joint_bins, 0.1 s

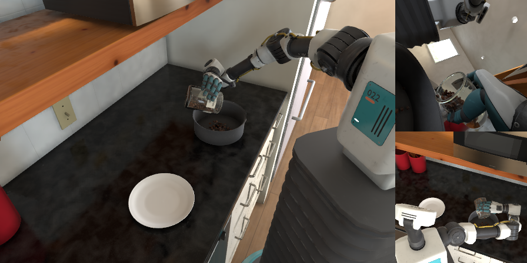R joints -37 70 58 -1 104 17, 253 -494 141, 63 62 -46, -13 67 73, 84, tips 17 -3 124, 20 100 126, 4 92 125, -13 92 122, -28 93 108. Torso joints 454. Camera 544 307 705, -23 -73 -64, -95 31 0

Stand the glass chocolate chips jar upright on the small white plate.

149 120 119 114 130 141 185 128 128 128 128 128 128 128 128 128 128 128 128 128 128 128 128
